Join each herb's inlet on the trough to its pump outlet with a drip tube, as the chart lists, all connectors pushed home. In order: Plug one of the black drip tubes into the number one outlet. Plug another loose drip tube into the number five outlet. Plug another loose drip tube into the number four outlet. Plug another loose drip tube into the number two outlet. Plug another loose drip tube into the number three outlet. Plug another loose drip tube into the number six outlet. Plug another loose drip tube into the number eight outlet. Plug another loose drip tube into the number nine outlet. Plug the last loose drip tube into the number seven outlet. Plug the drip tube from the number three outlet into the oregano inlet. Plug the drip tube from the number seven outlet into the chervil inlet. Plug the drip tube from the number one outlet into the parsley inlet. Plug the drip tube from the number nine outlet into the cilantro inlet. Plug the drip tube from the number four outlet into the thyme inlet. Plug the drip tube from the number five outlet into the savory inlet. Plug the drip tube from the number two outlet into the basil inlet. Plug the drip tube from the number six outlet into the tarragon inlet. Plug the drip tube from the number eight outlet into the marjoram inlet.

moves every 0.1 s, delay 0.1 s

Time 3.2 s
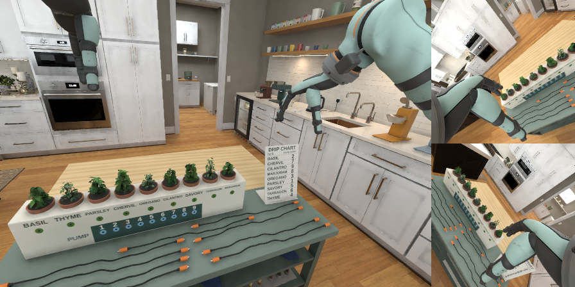C523 R547528352500600500445500583081t513490603i518589604m503590605e606531301 L454506323499600500555500416074t513510603i515411604m504437599e434497246 E467519

Li498500500m500527464
Lm500508481
Lm501502492
hold
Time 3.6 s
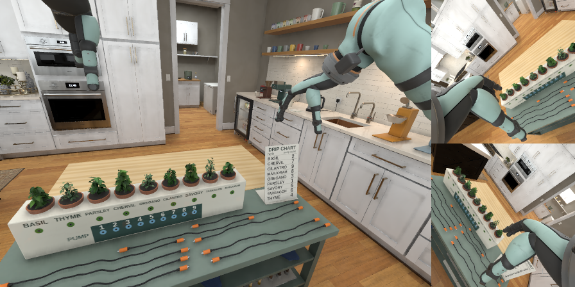C523 R547528352500600500445500583081t513490603i518589604m503590605e606531301 L454506323499600500555500416061t513511603i513411604m505463565e434497245 E467519

hold
L498501499m500500499
L493507501498501500500
L488515504497503500500
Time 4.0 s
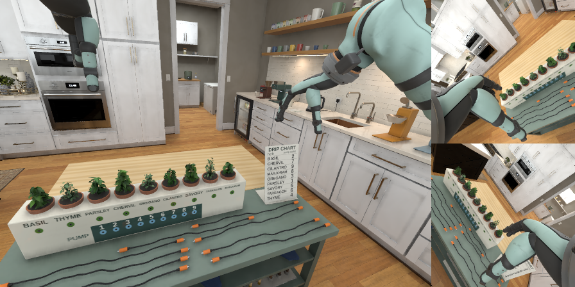C523 R547527352500600500445500583081t513490603i518589604m503590605e606531301 L454507324499600500554500416060t513511603i513411604m505464563e433497246 E467519

L482523507496505499500e481516510
L477531509496506499500e475523513
L472538509495507500500e470529512
L468545509495508500500e466535511
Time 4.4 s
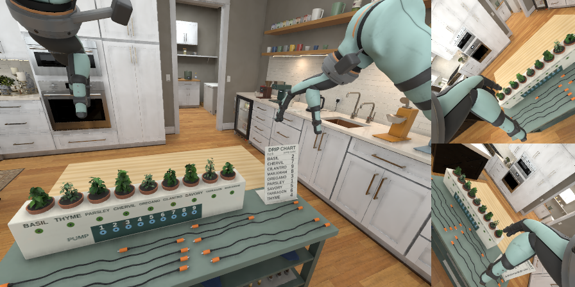C523 R547528352500600500445500583081t513490603i518589604m503590605e606531301 L444522328500600492546493412060t513511603i513411604m505464563e421507250 E467519

L465551507496509499500e462540508
L463556504496510498500e460549505
L459559500497510499500e459555500
Re500500500 L457562496499510500500e459559493
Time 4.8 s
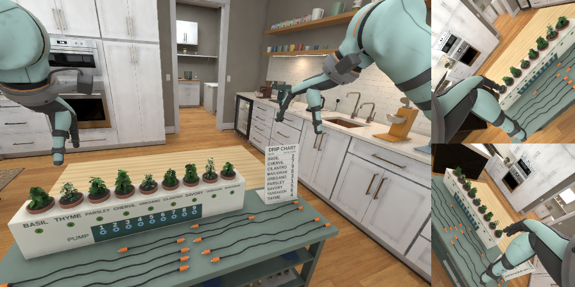C523 R547528351500600500445500583081t513490603i518589604m503590605e606532300 L427547331499599487533487406060t513511603i513411604m505464563e404527252 E467519

L456563490501509500500e461563487
L454563484502508501500e464565479
L453563477503507503500e468566470
L453561470503505504500e473564462
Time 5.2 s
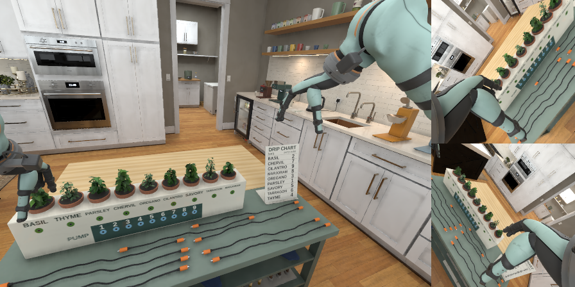C523 R547527351500600500445500583081t513490603i518589604m503590605e606532300 L407575325496599490521491403060t513511603i513411604m505464563e387556242 E467519

L453558464503503507500e479561455
R500498498 L454553458503502509500e485557450
L456547453503501511500e490550445
L460542450502501513500e495542442
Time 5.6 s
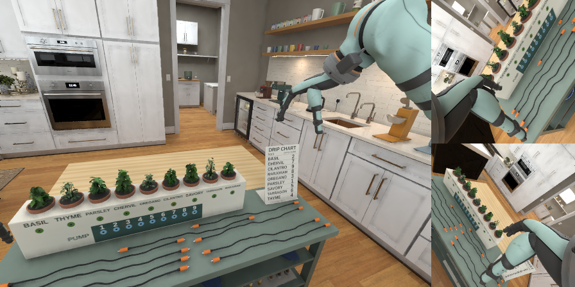C523 R548527352500600500445500583081t513490603i518589604m503590605e606532301 L387599308483598496518499402060t513511603i513411604m505464563e380581219 E467519

L464534448500501515500e500534443
L469527446499500516500e504527445
L474521448498500516500e506520448
L479515452497501516500e507513453
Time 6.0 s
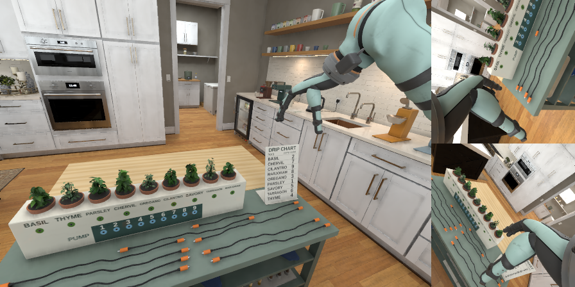C523 R547527352500600500445500583081t513490603i518589604m503590605e606532301 L372611286460592497516504401060t513511603i513411604m505464563e381593194 E467519

L484510457496501515500e508508459
L488505462496501513500e508505465
L491502468496501511500e507502471
L494501475496501509500e506500478
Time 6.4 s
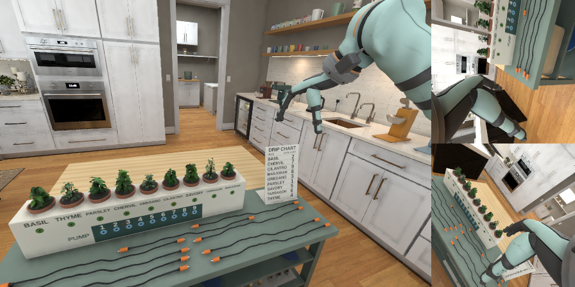C523 R547527352500600500445500583081t513490603i518589604m503590605e606531301 L365614269442581494513502401060t513511603i513411604m505464563e384595177 E467519

L497499482497501507500e505499485
L499499489498500505500
L499499495
L500499498
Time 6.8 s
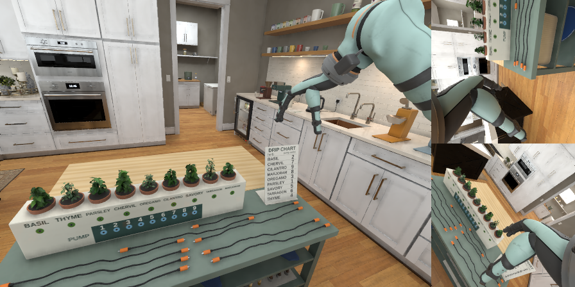C523 R547528352500600500445500583081t513490603i518589604m503590605e606532301 L364614264436577492512500401060t513511603i513411604m505464563e386595173 E467519

L500499499500500500500
hold
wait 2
L501498499
L501497499
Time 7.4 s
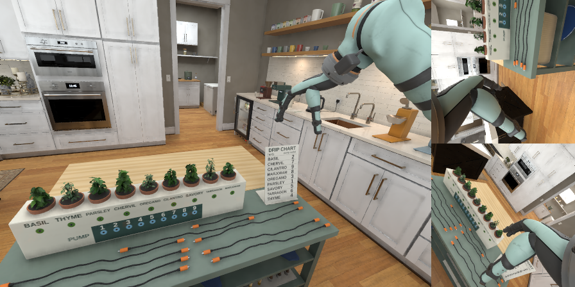C523 R547528352500600500445500583081t513490603i518589604m503590605e606532301 L364614264436577492512500401060t513511603i513411604m505464563e386595173 E467519

hold
hold
hold
B504499497
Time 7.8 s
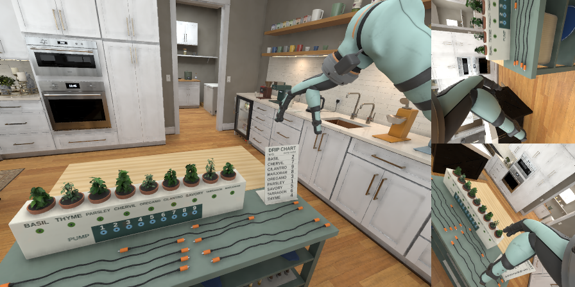C523 R547528352500600500445500583081t513490603i518589604m503590605e606532301 L364614263436577492512500401060t513511603i513411604m505464563e385595173 E467519

B515498489
B529496479
L498501504 B541494469
B551492463
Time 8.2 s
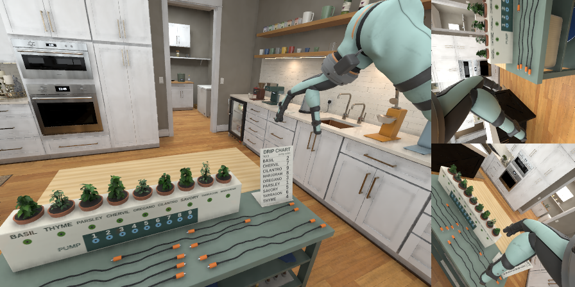C522 R547527353499600501445499583081t513490603i518589604m503590605e605532304 L363614264436576493512501401060t513511603i513411604m505464563e384595176 E467519

B556491459
B557491458
B554491460
B546492466
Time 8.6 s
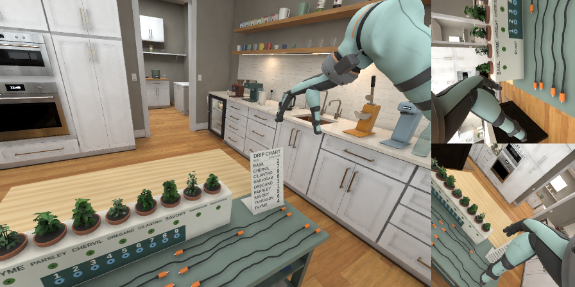C523 R547528352500600500445500584081t513490603i518589604m503590605e607531300 L364614263436577492512499401060t513511603i513411604m505464563e387595171 E467519

B535494474
B521497484
hold
hold
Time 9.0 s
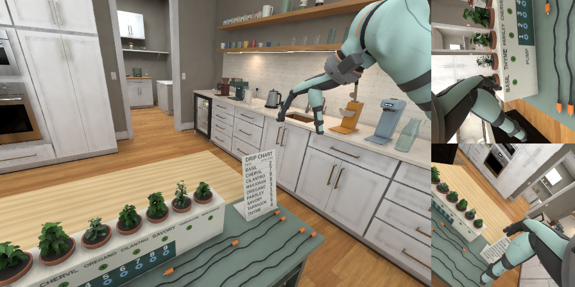C523 R548528351500600500445500584081t513490603i518589604m503590605e607532298 L365614262436577492512499401060t513511603i513411604m505464563e386594169 E467519

hold
hold
hold
hold
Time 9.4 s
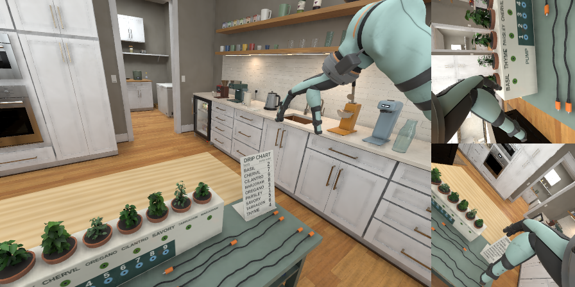C523 R547527352500600500445500583081t513490603i518589604m503590605e606532302 L364614264436577492512500401060t513511603i513411604m505464563e385595173 E467519

L500499501
hold
hold
hold
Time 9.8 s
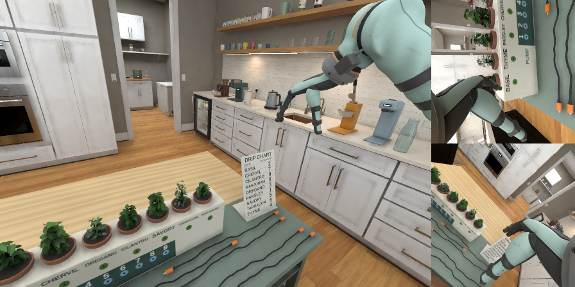C523 R547528352500600500445500584081t513490603i518589604m503590605e606532301 L364614263436577492512500401060t513511603i513411604m505464563e386595172 E467519

E504503
E524518
E554542
E585566
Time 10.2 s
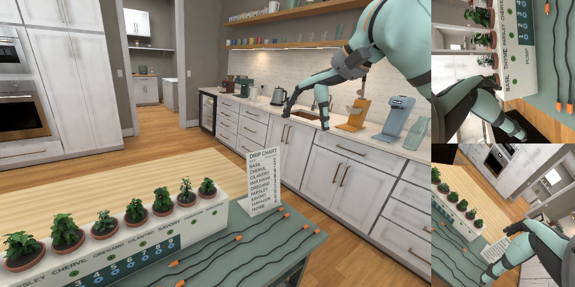C527 R558526348500600500453500588081t513490603i518589604m503590605e612530292 L368612276436577498503500400060t513511603i513411604m505464563e381593183 E472523

E603579
E601577
E579560
hold
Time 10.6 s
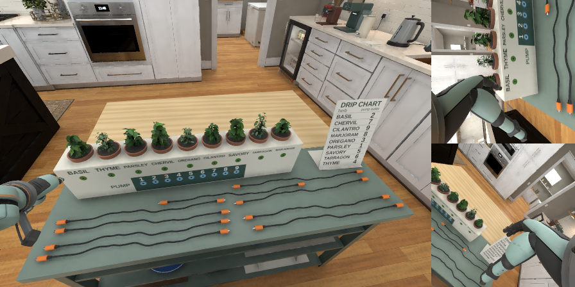C546 R603519317500600500493500600081t513490603i518589604m503590605e629523244 L399605329440577524462500407060t513511603i513411604m505464563e374586239 E496541

hold
hold
hold
hold
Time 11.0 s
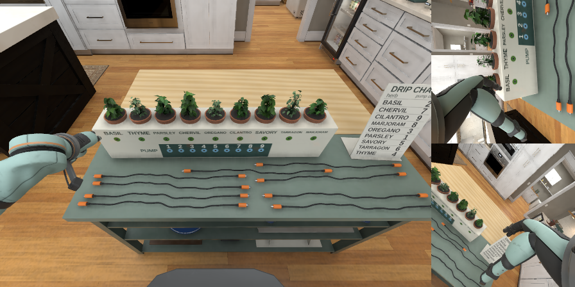C549 R609518310500600500500500600081t513490603i518589604m503590605e630522235 L407604336442577528456500410060t513511603i513411604m505464563e375585249 E500545

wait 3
Ri499500500m500489500
Ri497500500m500467492
Ri496500500m501452473
Ri496500500m502460461
Rm502480466
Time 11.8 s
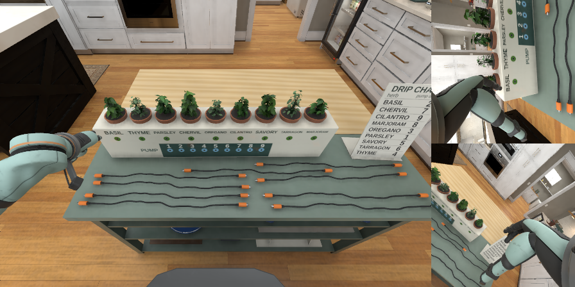C549 R609518310500600500500500600071t513490603i515589604m503557597e630522235 L407604336442577528456500410060t513511603i513411604m505464563e375585249 E500545

hold
Rm500499493
hold
R500499499
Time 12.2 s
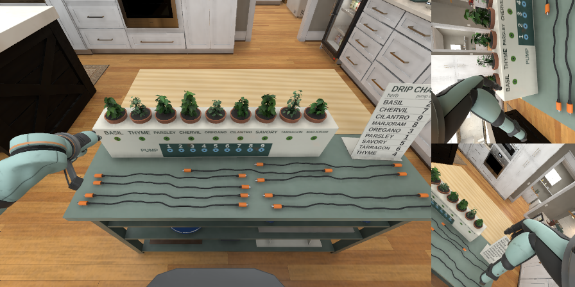C549 R609518310500600500500500600060t513489603i513588604m505537563e630522235 L407604336442577528456500410060t513511603i513411604m505464563e375585249 E500545

R505504499500502500500
R514514500499505499500
R524527501498507499500
R533542502497509499500e509525491
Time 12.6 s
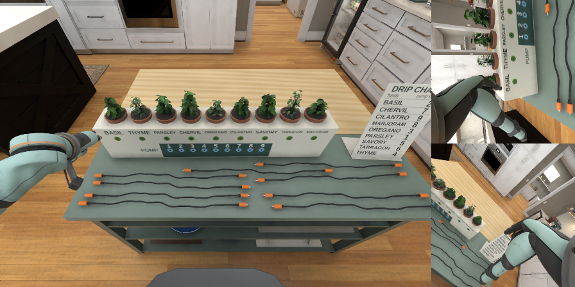C549 R615525310501600498506502600060t513489603i513588604m505537562e632525233 L407604336442577528456500410060t513511603i513411604m505464563e375585249 E500545

R537557502496511498500e510534490
R535572502495510498500e509541491
R528585502494507498500e508550490
R514593503494503498500e504554495 Le500499499
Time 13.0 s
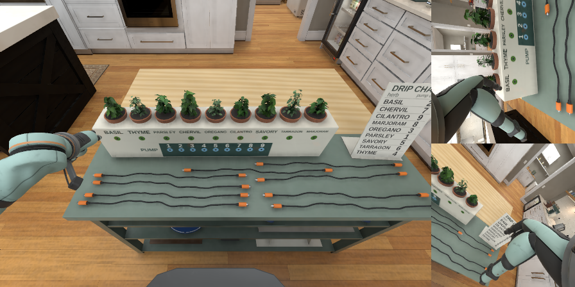C549 R630556312502599490521509597060t513489603i513588604m505537562e635543228 L407604336442577528455500410060t513511603i513411604m505464563e375585249 E500545

R498593507495497494500e500555500
R486583514497488487500e496554510
R474565523501480480500e493548517
R463549530505475476500e490543523
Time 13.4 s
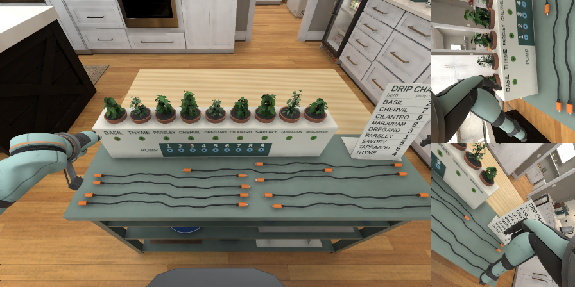C549 R626593318522597487507512599060t513489603i513587604m505537562e634566232 L407604337442577528456500410060t513511603i513411604m505464563e375585249 E500545

R454534531508472476500e488538524
R449522529509473479500e486533525
R448512524510475482500e486527523
R453504518510479486500e488520519
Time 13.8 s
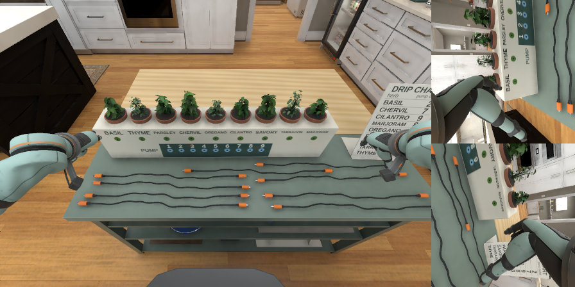C549 R606604332552584513471504596060t513489603i513587604m505537562e629580243 L407604336442577528456500410060t513511603i513411604m505464563e375585249 E500545

R463500513508484490500e491513515
R477498507505489494500
R491498502
R498498500
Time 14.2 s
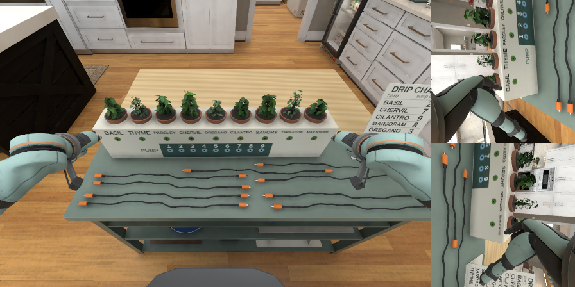C549 R595604336557577528455501590060t513489603i513587604m505537562e626584248 L407604336442577528456500410060t513511603i513411604m505464563e375585249 E500545

R500498499501500500500
hold
hold
B500506500
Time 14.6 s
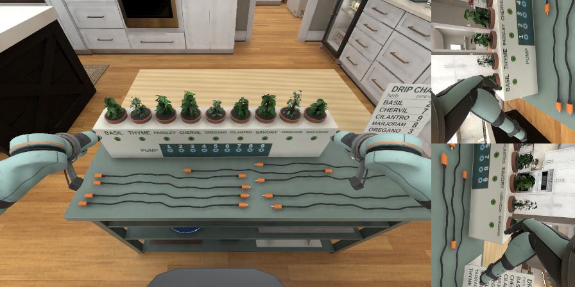C549 R595604336557577529455500589060t513489603i513587604m505537562e626584248 L407604336442577528456500410060t513511603i513411604m505464563e375585249 E500545

B500520500
B500533501
B500538501
B500535501
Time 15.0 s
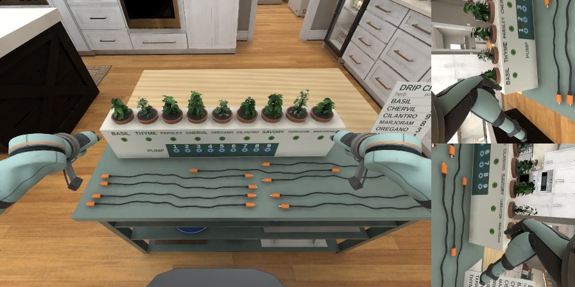C549 R593605336557577529455500589060t513489603i513587604m505537562e626584248 L406604336442576528456500410060t513511603i513411604m505464563e375585248 E500545

R500499499 B500522500
hold
hold
hold
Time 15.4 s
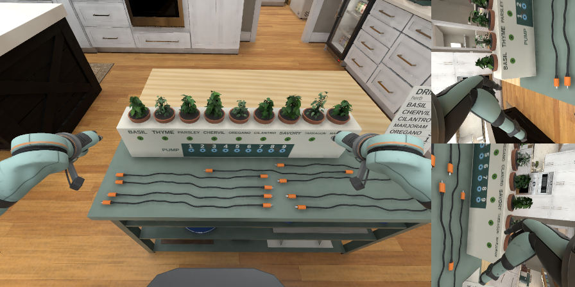C549 R597604336558576529456500590060t513489603i513587604m505537562e629584247 L409605336443577529455500410060t513511603i513411604m505464563e378585249 E500545

hold
hold
hold
hold
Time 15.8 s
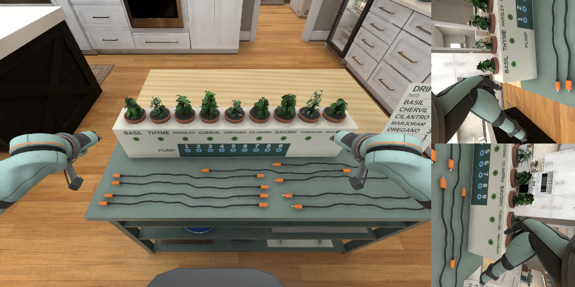C549 R595604336558577529455500589060t513489603i513587604m505537562e626584248 L407604336442577528456500410060t513511603i513411604m505464563e376585249 E500545

hold
hold
hold
R491506500500503500500t500505501i500494501
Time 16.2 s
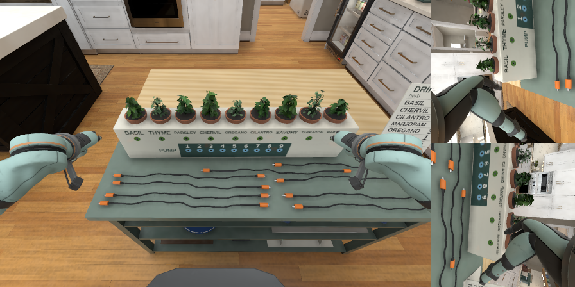C549 R595605336557577529455500590060t513489603i513587604m505537562e626584248 L407604336442577528456500410060t513511603i513411604m505464563e375585249 E500545

R479514502500506500500t500509500i500489495
R469521505500508500500t500512495i500488491
R463527506500510500500t500513488i500491488
R461530506500510500500t500512487i500492489
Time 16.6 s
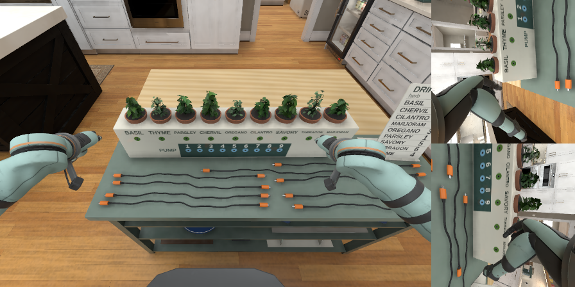C549 R583614338560577521467500594039t513503600i513573597m505537562e615597256 L407604336442577528456500410060t513511603i513411604m505464563e375585249 E500545

R460530505501510500500t500511491i500490494
R460529504501511500500t501511496i501490497
R460529505500511500500t501510498i501490499
R460530505500510500500t501511499i500495500
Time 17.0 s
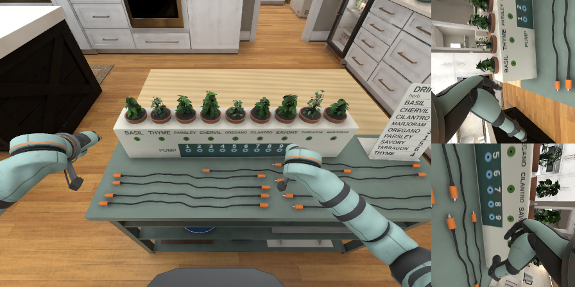C549 R568626340563577512481500598022t514515591i514562592m505537562e599608262 L407604336442577528456500410060t513511603i513411604m505464563e375585249 E500545

R460530505500510500500i501495500e455513513
R462531505500511500500t500503500i500499500e456509513
R465530505501510500500t500497499i501495498m500500499
R476525503501507500500t500496500i500498500m501500500
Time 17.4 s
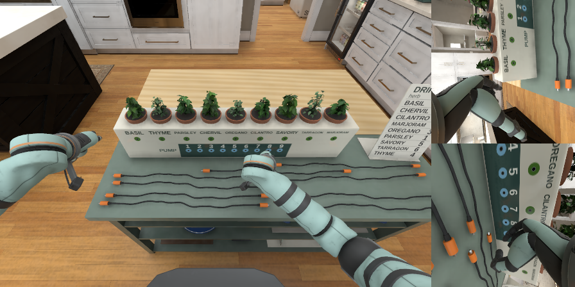C549 R549642343565576500499500600012t514522590i514557591m505537562e574615268 L407604336442577528456500410060t513511603i513411604m505464563e375585248 E500545

R488518501500504501500t500501500i500497500m500500501
R496509500i500499501m500500501
R500502499t500504500
Rt501505498i501494498m500500499
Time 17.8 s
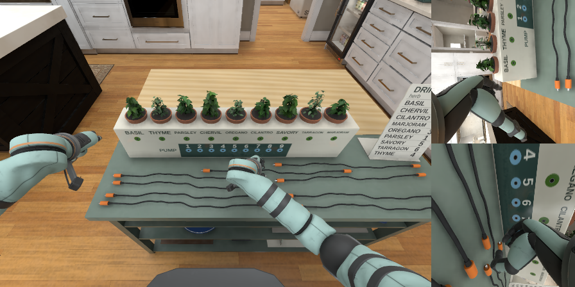C549 R545647344564576498503500600010t514523590i515554591m505536563e570615269 L407604336442577528456500410060t513511603i513411604m505464563e375585248 E500545

Rt500501500i500499500m500500499
Rt500502499i500497499
Rt500499501i499503501m500500501
R501498499m500500501
hold
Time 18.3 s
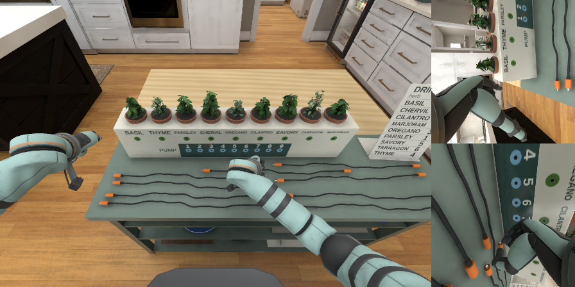C549 R545647344564577498503500600007t514525590i515553591m505536562e570615269 L407604336442577528456500410060t513511603i513411604m505464563e376585248 E500545

R502498499
hold
hold
hold
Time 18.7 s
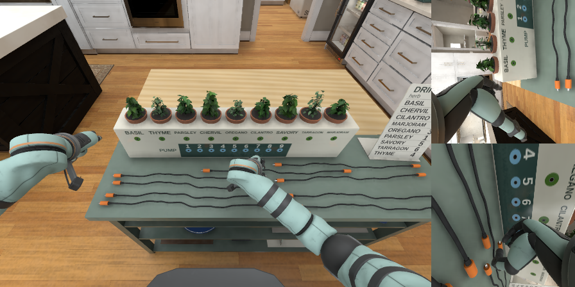C549 R545647344564577498503500600008t514525590i515554592m505536563e570615269 L407604336442577528456500410060t513511603i513411604m505464563e375585248 E500545

R499503499
R499508499
R499511499500499500500
R500511499
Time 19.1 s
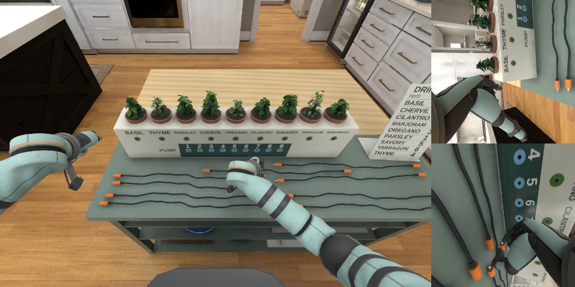C549 R545651344564577498502500600008t514525590i515554592m505536563e570615269 L407604336442577528456500410060t513511603i513411604m505464563e376585248 E500545

R501509499
R500506499
R500502500
R501499501
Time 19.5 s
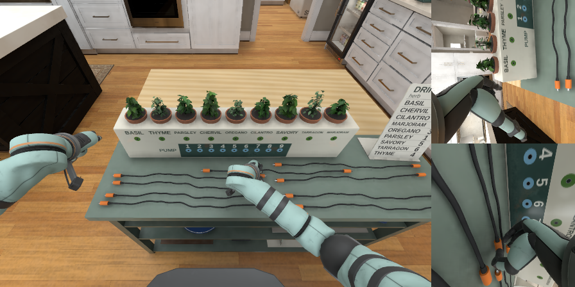C549 R545654344564576499502500600008t514525590i515554592m505536563e570615269 L407604336442577528456500410060t513511603i513411604m505464563e375585248 E500545

R501499505501498500500
R501499507501497500500
R501503503
R501507497
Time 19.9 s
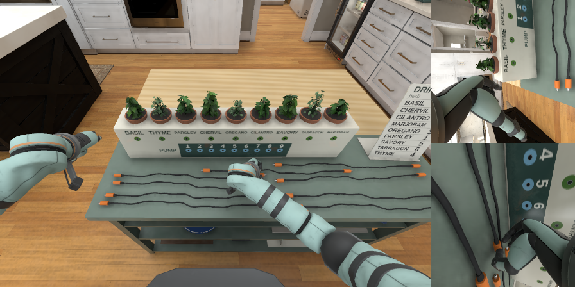C549 R545655346565576501499499600008t514525590i515554592m505536563e570614271 L407604336442577528456500410060t513511603i513411604m505464563e375585248 E500545

hold
R501502497
Rt500505500i500495500e503498503
Ri501495500
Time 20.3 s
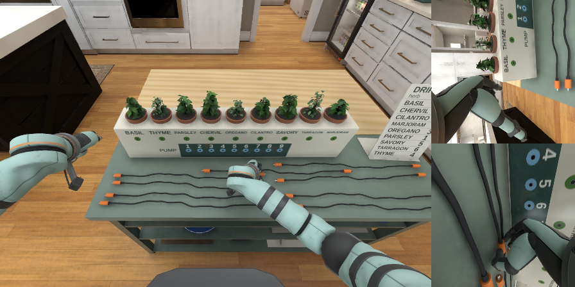C549 R545655346565576501499499600009t514525590i514556592m505536563e571614271 L407604336442577529456500410060t513511603i513411604m505464563e376585249 E500545

R501502499i500499500
Ri500500499
hold
Rt500498500
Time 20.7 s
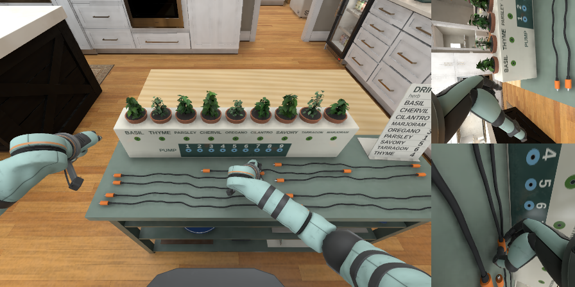C549 R545655346564577501500499600004t514529590i514556591m505536563e571614271 L407604336442577529456500410060t513511603i513411604m505464563e375585249 E500545

Rt501500499i501495499m500500499
Rt500499500i500498500m500500499
Rt500503501i500496501m500501500
Rt500502501i500501501m500500501
